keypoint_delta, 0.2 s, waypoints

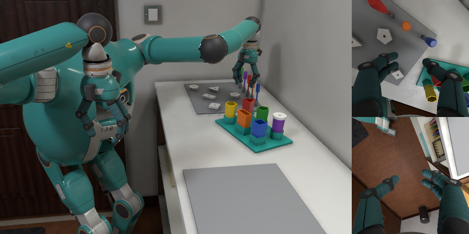R -164 366 662, 0 100 0, 95 0 -30, 48, tips 0 -33 145, 12 32 147, -12 33 146. L 298 466 1303, -1 100 0, 59 1 -80, 51, tips 0 34 145, 12 -33 146, -12 -33 146. Base. Camera 1434, 0 44 90, 100 -1 0

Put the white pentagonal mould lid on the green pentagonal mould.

R500500500t500500500i500500500m500500500 L489507548506499511496499491t500500500i500500500m500499500 B500500500
